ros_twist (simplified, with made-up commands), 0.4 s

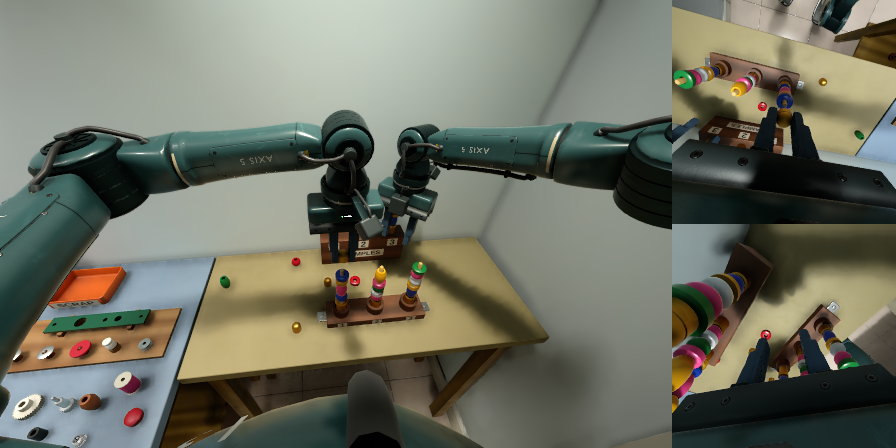R 549 -83 932, -9 5 -99, -49 -87 0, 40. L 424 29 990, 0 0 -100, -21 98 0, 20. Base. Camera 113 9 1329, 75 8 -65, 11 -99 0

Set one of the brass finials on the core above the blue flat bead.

right_twist: {linear: {x: 0.000, y: 0.000, z: 0.000}, angular: {x: 0.00, y: 0.00, z: 0.00}}
right_gripper: {position: 0.040}
left_twist: {linear: {x: 0.000, y: 0.000, z: -0.046}, angular: {x: 0.00, y: 0.00, z: 0.00}}
left_gripper: {position: 0.000}
cmd_vel: {linear: {x: 0.000, y: 0.000}, angular: {z: 0.000}}
